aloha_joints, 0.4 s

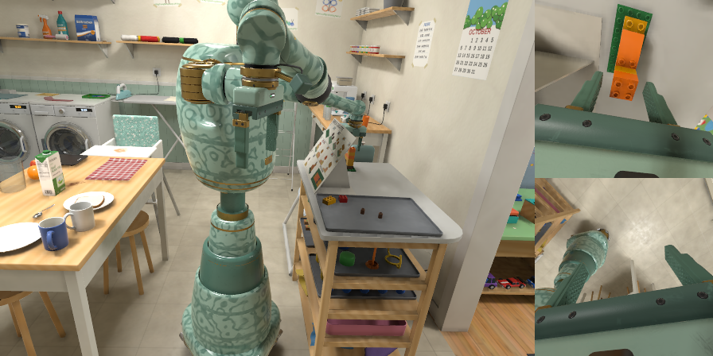R joints 94 -9 67 106 24 145 23, 336 -485 422, 0 0 -100, 0 -100 0, 110. L joints 23 73 -29 48 107 -87 -75, 309 716 119, 0 1 -100, 92 40 1, 58. Torso joints 463. Base. Camera 595 -1018 610, -38 85 -37, 91 42 5
[0.398, 1.267, -0.505, 0.833, 1.874, -1.516, -1.304, 0.53, 1.634, -0.165, 1.176, 1.857, 0.420, 2.537, 0.405, 1.00, 0.463, 0.000, 0.000, 0.000]

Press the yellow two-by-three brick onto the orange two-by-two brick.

[0.378, 1.324, -0.496, 0.904, 1.921, -1.551, -1.245, 0.42, 1.634, -0.164, 1.177, 1.857, 0.420, 2.537, 0.405, 1.00, 0.463, 0.000, 0.000, 0.000]
